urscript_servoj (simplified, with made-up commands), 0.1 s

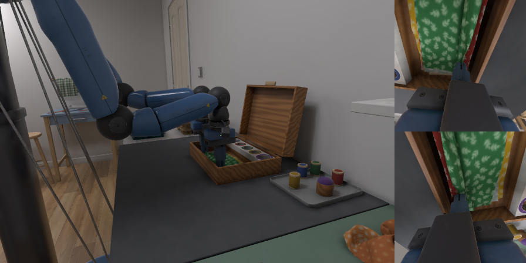R joints 2 10 94 0 -103 -82, 498 -232 41, 1 0 -100, 98 -18 1, 2. L joints -32 29 66 0 -94 -68, 527 -67 41, 1 -1 -100, -98 17 -1, 2. Torso joints 733. Base. Camera 107 -834 332, 44 87 -24, 89 -46 -4
right: servoj([0.0378, 0.1699, 1.6389, 0.0001, -1.7976, -1.4319])
right: rq_move(250)
left: servoj([-0.5643, 0.4984, 1.1521, -0.0017, -1.6346, -1.1824])
left: rq_move(250)
set_torso([0.733])
set_base([0.000, 0.000, 0.0000])

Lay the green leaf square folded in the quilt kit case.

right: servoj([0.0384, 0.1655, 1.6301, 0.0020, -1.7938, -1.4321])
right: rq_move(245)
left: servoj([-0.5658, 0.4935, 1.1466, 0.0020, -1.6312, -1.1806])
left: rq_move(244)
set_base([0.000, 0.000, -0.0001])
